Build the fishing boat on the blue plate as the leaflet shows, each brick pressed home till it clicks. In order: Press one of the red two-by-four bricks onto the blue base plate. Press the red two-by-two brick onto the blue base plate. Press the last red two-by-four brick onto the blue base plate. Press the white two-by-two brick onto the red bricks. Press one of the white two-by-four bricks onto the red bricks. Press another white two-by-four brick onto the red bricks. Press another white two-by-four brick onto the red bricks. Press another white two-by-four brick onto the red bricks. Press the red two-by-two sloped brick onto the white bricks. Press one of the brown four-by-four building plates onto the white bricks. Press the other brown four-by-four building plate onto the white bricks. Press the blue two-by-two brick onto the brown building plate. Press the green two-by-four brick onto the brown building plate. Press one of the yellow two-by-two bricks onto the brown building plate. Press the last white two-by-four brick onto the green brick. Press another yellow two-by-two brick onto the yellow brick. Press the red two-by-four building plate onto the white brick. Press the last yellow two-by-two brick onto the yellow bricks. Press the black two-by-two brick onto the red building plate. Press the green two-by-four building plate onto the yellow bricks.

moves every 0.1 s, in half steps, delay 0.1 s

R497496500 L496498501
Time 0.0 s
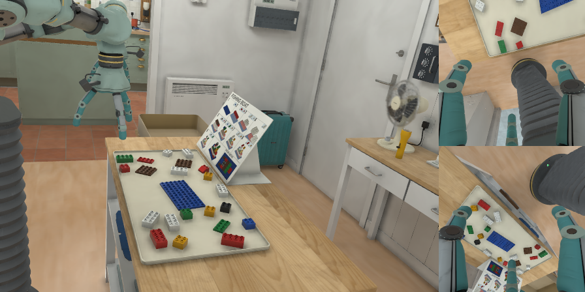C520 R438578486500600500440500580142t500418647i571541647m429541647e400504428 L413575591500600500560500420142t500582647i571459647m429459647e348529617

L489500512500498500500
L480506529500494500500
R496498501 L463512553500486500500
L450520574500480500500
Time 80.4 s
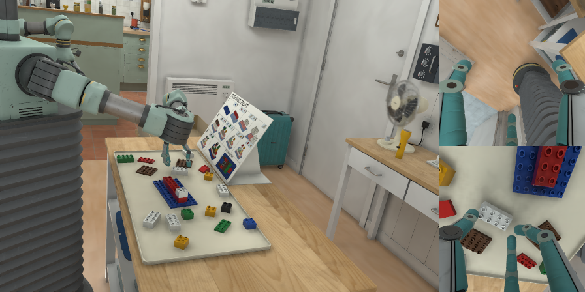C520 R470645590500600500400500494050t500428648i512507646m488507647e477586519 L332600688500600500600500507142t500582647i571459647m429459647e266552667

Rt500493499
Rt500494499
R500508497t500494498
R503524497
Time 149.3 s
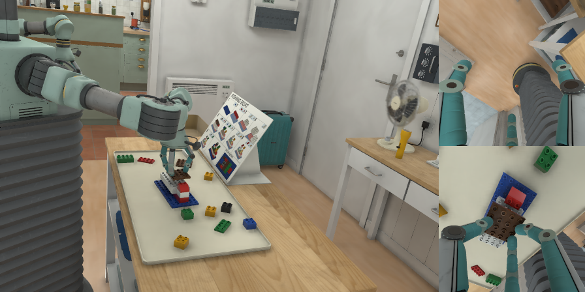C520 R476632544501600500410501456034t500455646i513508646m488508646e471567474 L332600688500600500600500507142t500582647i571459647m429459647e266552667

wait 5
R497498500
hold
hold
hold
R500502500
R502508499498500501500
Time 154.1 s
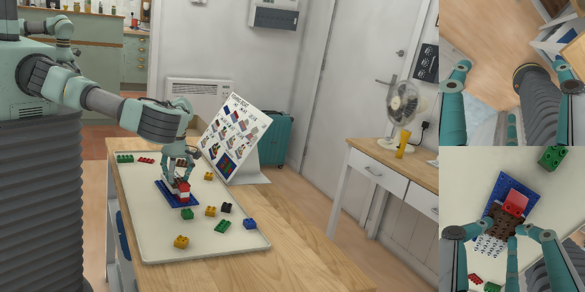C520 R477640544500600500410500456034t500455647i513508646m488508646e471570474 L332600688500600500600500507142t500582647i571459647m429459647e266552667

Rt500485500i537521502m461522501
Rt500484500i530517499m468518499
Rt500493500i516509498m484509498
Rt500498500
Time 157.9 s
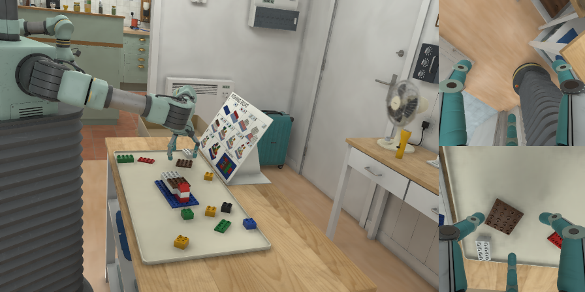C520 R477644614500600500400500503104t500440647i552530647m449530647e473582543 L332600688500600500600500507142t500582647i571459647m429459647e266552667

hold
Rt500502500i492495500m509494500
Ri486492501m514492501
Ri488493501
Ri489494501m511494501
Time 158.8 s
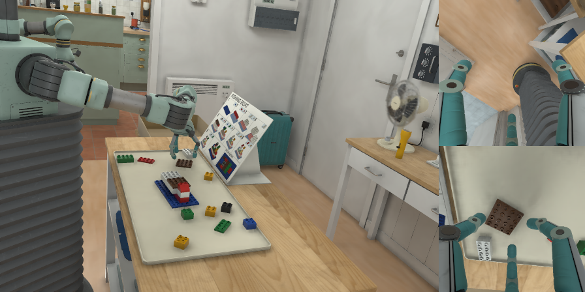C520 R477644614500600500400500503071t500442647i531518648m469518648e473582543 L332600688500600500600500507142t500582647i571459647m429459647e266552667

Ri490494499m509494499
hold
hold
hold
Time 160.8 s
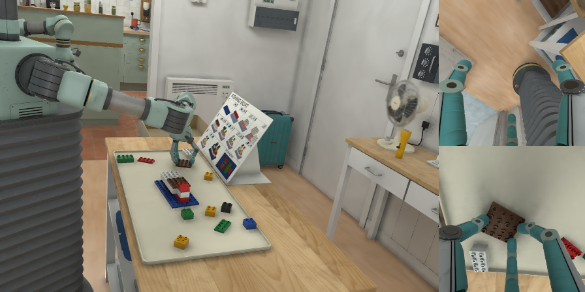C520 R476651614500600500400500504044t500448647i516509647m483510646e472586543 L332600688500600500600500507142t500582647i571459647m429459647e266552667

Rt500505500i496498500
Rt500505500i500501500m504498500
Rt500505500m499500500
Rt500505500m499500500
Rt500505500
Rt500505500i500499500
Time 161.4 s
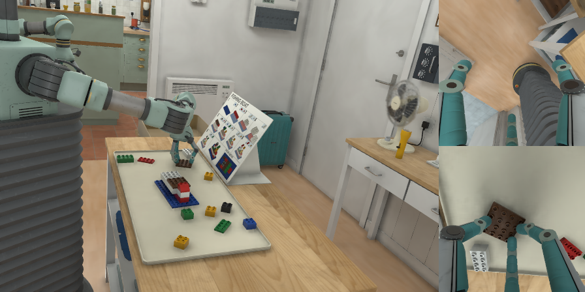C520 R477651614501600500400501504038t500454647i515509647m485509647e472586543 L332600688500600500600500507142t500582647i571459647m429459647e266552667

Rt500505500i500499500
Rt500505500
hold
Rt500505500
Rt500506500
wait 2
Rt500504499i496497498m504497498
Rt500507498i492495496m508495496
hold
Rt500508499
Rt500509499i493496497m507496497
Rt500510498i492495496m508495496
Rt500511498i491494495m509494495
Rt500512498i490494495m510494495
Rt500513498i489493494m512493494
Rt500514497i488492493m513492493
Rt500515497i486492492m514492492
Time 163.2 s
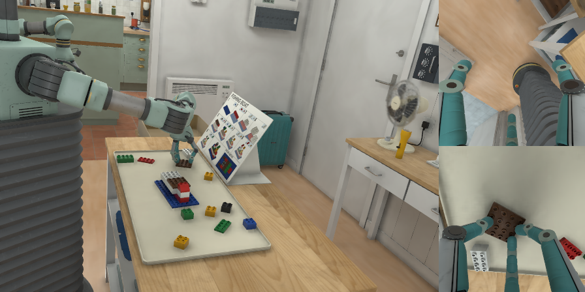C520 R477651614500600500400500504034t500455647i513508646m487508646e472586543 L332600688500600500600500507142t500582647i571459647m429459647e266552667

hold
R497498497t500517497i484491491m516491491
R497480497t500518496i483490490m517490490
R498458491500498500500
R498430476500494500500t500519495i481488488m519488488
R495416453500488500500
R490422418500478500500t500520495i480487487m520487487
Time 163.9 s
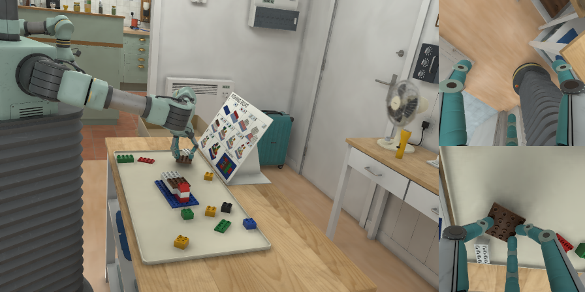C520 R476644612500600500400500503034t500456647i513508646m487508646e473583542 L332600688500600500600500507142t500582647i571459647m429459647e266552667

R487436389500472500500
R485456368500466500500
R485470358500464500500
R482480355500464500500
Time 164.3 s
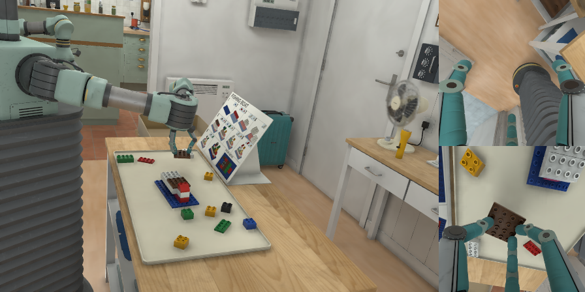C520 R474634594501600500401501486034t500456647i513509646m488509646e478576526 L332600688500600500600500507142t500582647i571459647m429459647e265552667

R483488356498464501500
R484494366498466501500
R485498380498470501500
R487502402500474500500
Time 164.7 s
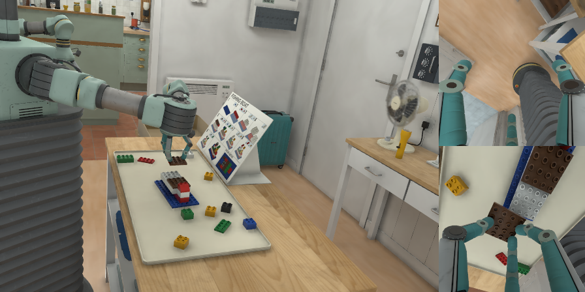C520 R472632571501600501406501466034t500456647i513508646m488509646e479572503 L332600688500600500600500507142t500582647i571459647m429459647e266552667

R490506421500480500500
R493510447500486500500
R496514467
R499514486498496501500
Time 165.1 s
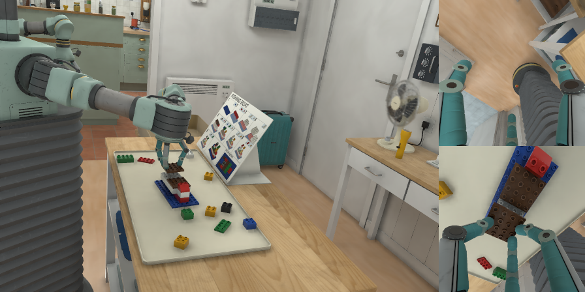C520 R470634559501600501410501456034t500456647i513508646m488509646e476571489 L332600688500600500600500507142t500582647i571459647m429459647e266552667

R501512494
hold
R499502498
hold
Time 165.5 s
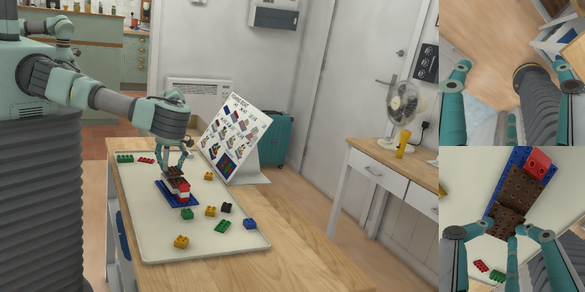C520 R470636558500600500411500455034t500456647i513508646m488509646e476571487 L332600688500600500600500507142t500582647i571459647m429459647e266552667

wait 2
R500502500500502500500
R501506502
R501510502498502501500
R500512500
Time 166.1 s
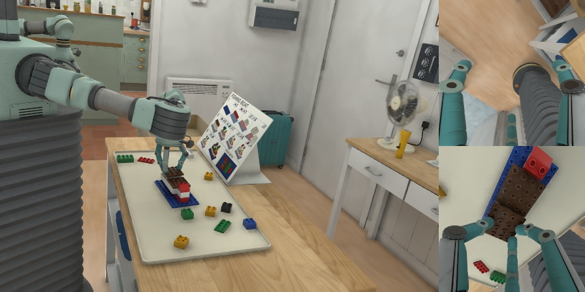C520 R470637558500600500410500456034t500456647i513508646m488509646e476572488 L332600688500600500600500507142t500582647i571459647m429459647e266552667

R499512498
R500510497
hold
R500502497
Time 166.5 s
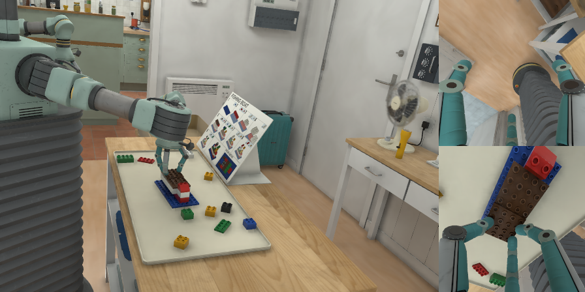C520 R470639558500600499410500456034t500456647i513508646m488509646e476573488 L332600688500600500600500507142t500582647i571459647m429459647e266552667

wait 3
R499508496t500518496i482489488m517489488
R499516496498500501500t500516497i484490490m516490490
R498522494t500515497i485490491m514490491
R498528494497500505500t500514497i486491492m513491492
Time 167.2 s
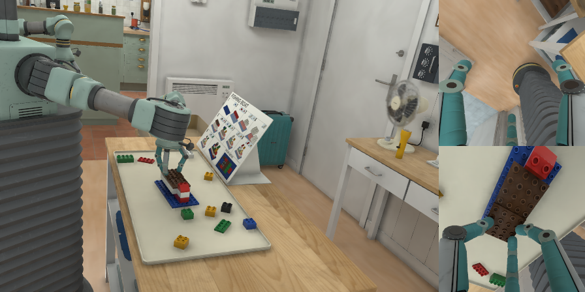C520 R470639558500600500410500456034t500456647i513508646m487509646e476573488 L332600688500600500600500507142t500582647i571459647m429459647e266552667

R497534493i487492492
R497540490496500508500t500513498i487492493m512492493
R497546490i488493493
R496548488495500509500
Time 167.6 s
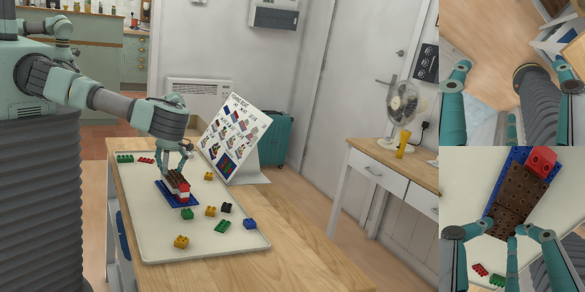C520 R470640558500600500410500456034t500456646i513508646m487508646e476573488 L332600688500600500600500507142t500582647i571459647m429459647e266552667

Ri488493494m511493494
hold
Rt500514498
hold
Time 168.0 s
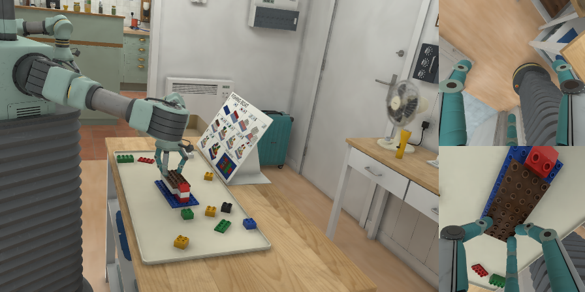C520 R470640558499600500410499456034t500454646i514507644m487507645e476573488 L332600688500600500600500507142t500582647i571459647m429459647e266552667

hold
R501520494495500504500
R503498497497500500500
R503494500499500498500
hold
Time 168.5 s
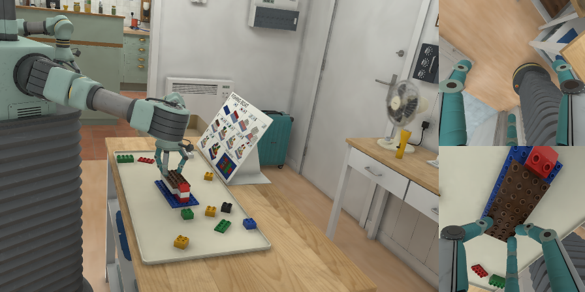C520 R470640558500600499410500456034t500456646i513508645m487508645e476573488 L332600688500600500600500507142t500582647i571459647m429459647e266552667

hold
Rt500511498
hold
hold
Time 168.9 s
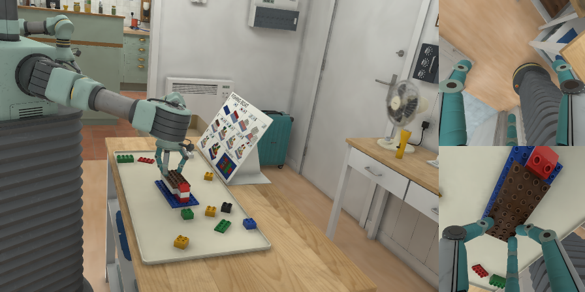C520 R470640558500600499410500456034t500456647i513509646m487509646e476573489 L332600688500600500600500507142t500582647i571459647m429459647e266552667

Rt500509498i493495496m507495496
Rt500499500i511505502m489505502
Rt500488500i530516502m470516502
Rt500483500i537521501m463520501
Rt500483500i533518499m466518499
Rt500492500i517509498m482510498
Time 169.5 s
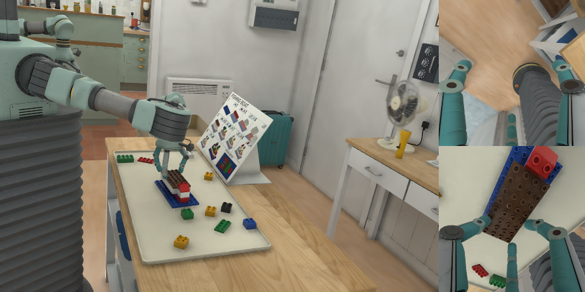C520 R470639558500600499410500456074t500447647i535521648m465521648e476573488 L332600688500600500600500507142t500582647i571459647m429459647e266552667

Rt500498500m493504499
Rt500501500
R499496498
R499494498
R499490498
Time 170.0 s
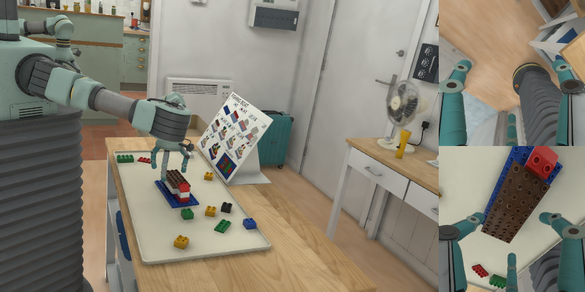C520 R470640558500600499410500456104t500440647i552530647m448530647e476573488 L332600688500600500600500507142t500582647i571459647m429459647e266552667

R499488498
R502480496500498500500
R508466491500496500500
R523456481500488500500
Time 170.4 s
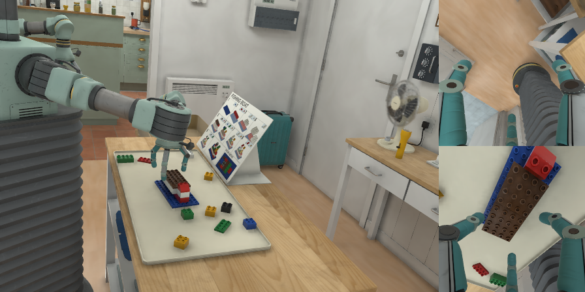C520 R470638558500600499410500456104t500440647i552530647m448530647e476572488 L332600688500600500600500507142t500582647i571459647m429459647e266552667

R540456467500476500500
R557466453500466500500
R570474443500458500500
R579482438500454500500
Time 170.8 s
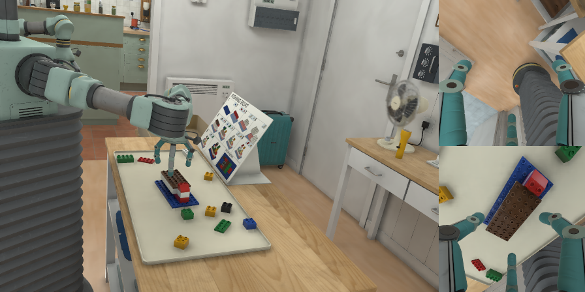C520 R476632554500600499416499446104t500440647i552530647m448530647e475568484 L332600688500600500600500507142t500582647i571459647m429459647e266552667

R582486436500452500500
R583490435500450500500
R583492435502450499500
R583494435502450499500
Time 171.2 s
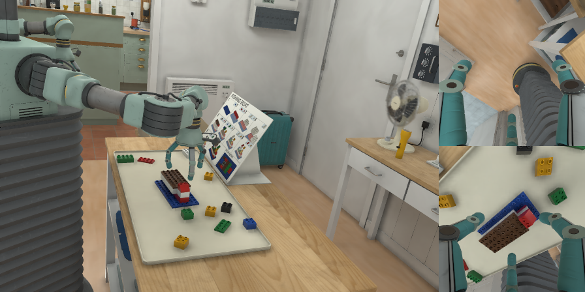C520 R489629543500600499433499426104t500440647i552530647m448530647e472565476 L332600688500600500600500507142t500582647i571459647m429459647e266552667

R582496436502452499500
R582498436500452500500
R582500436500452500500
R582500436500450500500
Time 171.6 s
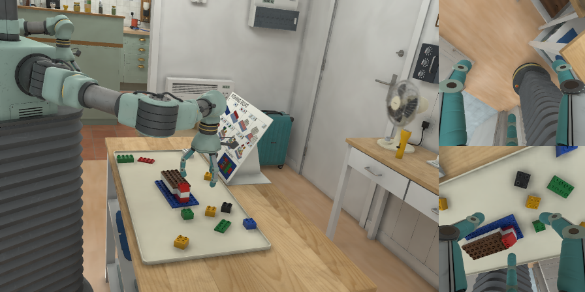C520 R505629531500600500459500409104t500440647i552530647m448530647e469564471 L332600688500600500600500507142t500582647i571459647m429459647e266552667

R582502436500450500500
R583504437500450497500
R583506437500450497500
R582508436500452497500
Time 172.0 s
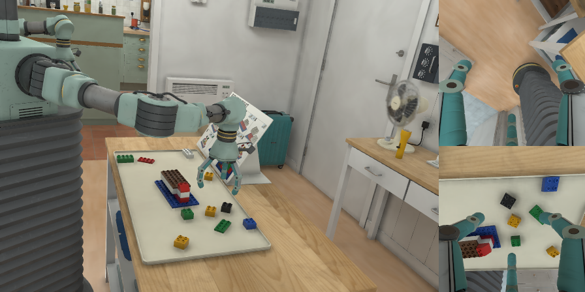C520 R519630521499600500487500401104t500440647i552530647m448530647e470564471 L332600688500600500600500507142t500582647i571459647m429459647e266552667

R580510437499452498500
R580516437499452498500
R582522439499450498500
R576536441500454500500
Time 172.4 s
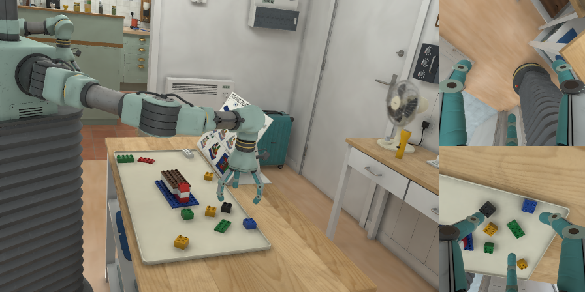C520 R531632511500600500511500401104t500440647i552530647m448530647e471565475 L332600688500600500600500507142t500582647i571459647m429459647e266552667

R562550449502462499500
R542558463500474497500
R522554480500484497500
R508538491
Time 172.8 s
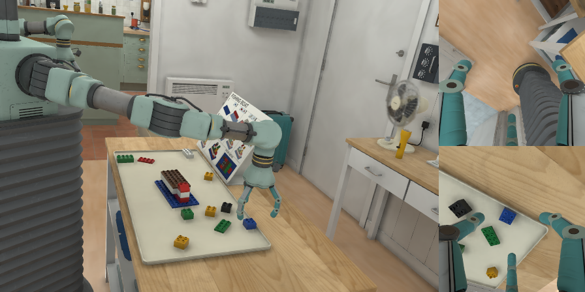C520 R544641502500600501534501406104t500440647i552530647m448530647e476570487 L333600688500600500600500507142t500582647i571459647m429459647e266552667

R500520497499498498500
hold
hold
hold
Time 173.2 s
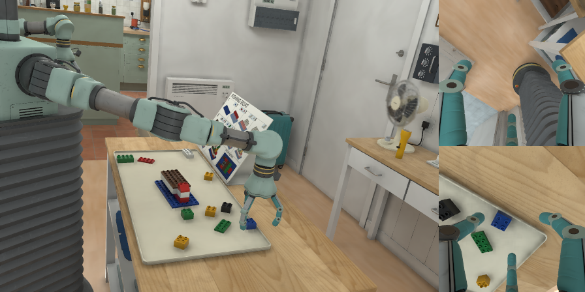C520 R544645502500600500536500407104t500440647i552530647m448530647e476572489 L333600688500600500600500507142t500582647i571459647m429459647e266552667

hold
hold
R494496499
R493494501
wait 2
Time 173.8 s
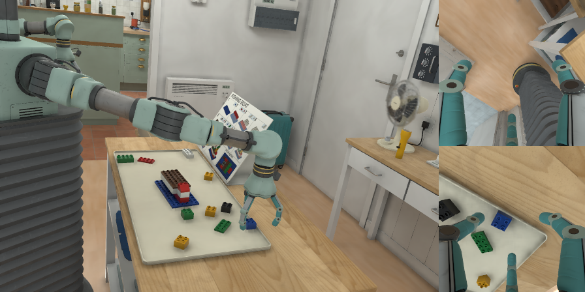C520 R544645502500600500536500407104t500440647i552530647m448530647e476572488 L333600688500600500600500507142t500582647i571459647m429459647e266552667

hold
hold
Rt500510500i485491500m515491500
Ri489494502m511494502
Ri492496503m508496503
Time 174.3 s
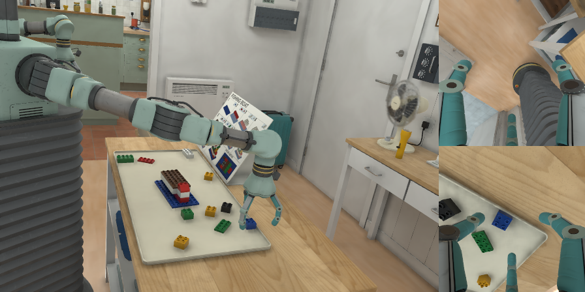C520 R544645502500600500536500407091t500445647i546526647m454526647e476572488 L333600688500600500600500507142t500582647i571459647m429459647e266552667

Rt500502500i494497503m506496503
Ri492496502m508495502
Ri490494501m510494501
Ri489494500m511494500
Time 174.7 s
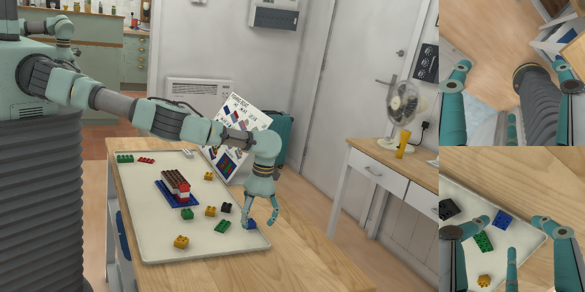C520 R544645502500600500536500407075t500449647i537522650m463521650e476572488 L333600688500600500600500507142t500582647i571459647m429459647e266552667

Ri489494500m511494500
Ri489494499m511494499
Ri489494499m511494499
Ri489493498m511493498
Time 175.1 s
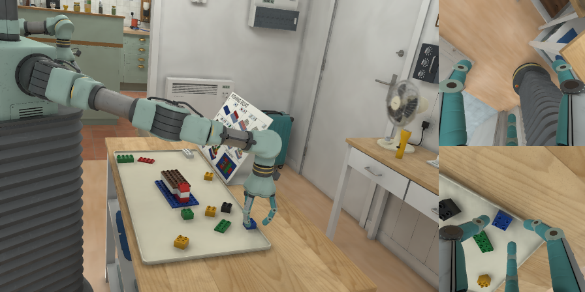C520 R544645502500600500536500407056t500449647i525514650m476514650e476572488 L333600688500600500600500507142t500582647i571459647m429459647e266552667

Ri489494498m511494498
Ri490494497m509495497
Ri494496498
R497506500m503498499
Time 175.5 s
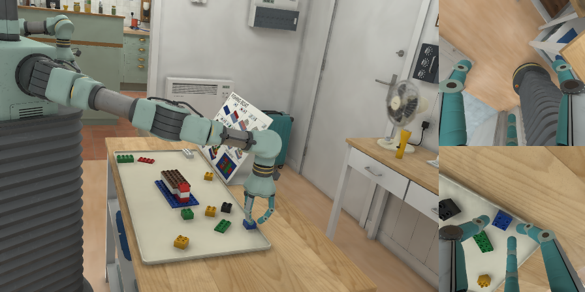C520 R544645502500600500536500407039t500449647i513508648m487508648e476572488 L333600688500600500600500507142t500582647i571459647m429459647e266552667

R497520503
R497532503500498500500
R497532503
R497522500
